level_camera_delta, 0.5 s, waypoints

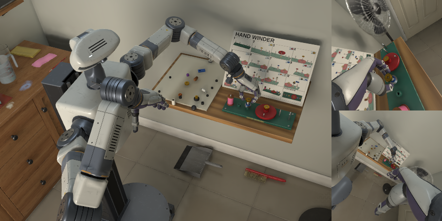R -128 728 723, -1 100 0, 53 0 85, 96, tips 15 -12 123, 21 106 124, 4 106 125, -13 107 122, -28 104 102. L 303 1110 1177, -1 100 0, -95 -1 32, 31, tips 15 -24 124, 24 -70 125, 6 -70 125, -10 -40 66, -22 -39 60. Base. Camera 1186, -6 70 71, 100 9 0

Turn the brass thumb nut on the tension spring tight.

R500500500 L502500500500395499499t500498500i500501500m500501500r500500499l500500500 B500500500
